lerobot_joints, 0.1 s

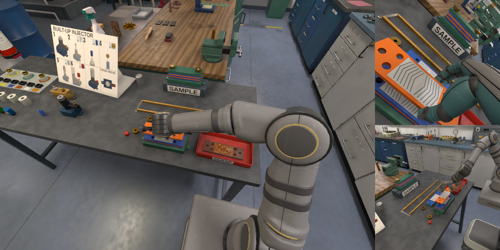R joints 2 32 68 111 -78 58 106, 375 337 102, 0 9 -100, 100 1 0, 51, tips 13 8 105, 18 71 106, 3 72 105. Torso joints 532. Base. Head 13 52. Camera 13 177 647, 60 14 -79, 23 -97 0
{"j1.pos": 1.7, "j2.pos": 32.3, "j3.pos": 68.2, "j4.pos": 111.5, "j5.pos": -78.3, "j6.pos": 57.8, "j7.pos": 106.5, "grip.pos": 63, "thumb_x.pos": 12.7, "thumb_y.pos": 7.8, "thumb_z.pos": 104.5, "index_x.pos": 17.8, "index_y.pos": 71.3, "index_z.pos": 105.6, "middle_x.pos": 3.3, "middle_y.pos": 71.9, "middle_z.pos": 105.3, "t1.pos": 532.1, "forward.pos": 0.0, "left.pos": 0.0, "turn_left.pos": 0.0, "pan.pos": 13.2, "tilt.pos": 52.1}

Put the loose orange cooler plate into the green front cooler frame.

{"j1.pos": 0.9, "j2.pos": 33.1, "j3.pos": 67.6, "j4.pos": 110.9, "j5.pos": -78.3, "j6.pos": 58.4, "j7.pos": 106.0, "grip.pos": 45, "thumb_x.pos": 14.0, "thumb_y.pos": 38.0, "thumb_z.pos": 97.7, "index_x.pos": 17.4, "index_y.pos": 50.8, "index_z.pos": 102.7, "middle_x.pos": 3.2, "middle_y.pos": 59.4, "middle_z.pos": 103.2, "t1.pos": 532.2, "forward.pos": -0.1, "left.pos": 0.0, "turn_left.pos": 0.0, "pan.pos": 13.3, "tilt.pos": 52.2}
